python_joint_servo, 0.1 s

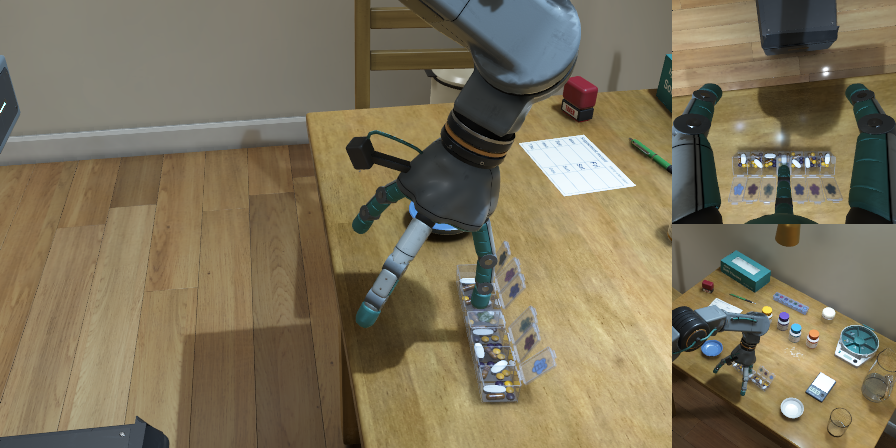R joints 13 70 57 -28 87 -91, 609 -135 85, -35 4 -93, 56 81 -18, 142, tips 0 -82 147, 71 41 147, -72 41 146. Torso joints 537. Camera 487 -706 557, 8 81 -58, 99 -11 -2
arm.servo_j([0.222, 1.221, 1.003, -0.487, 1.519, -1.586])
arm.gripper.move(0.142)
arm.move_thumb(0.000, -0.082, 0.147)
arm.move_index(0.071, 0.041, 0.147)
arm.move_middle(-0.072, 0.041, 0.146)
torso.move(0.537)

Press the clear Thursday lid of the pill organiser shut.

arm.servo_j([0.223, 1.122, 1.014, -0.547, 1.663, -1.648])
arm.move_middle(-0.071, 0.041, 0.146)
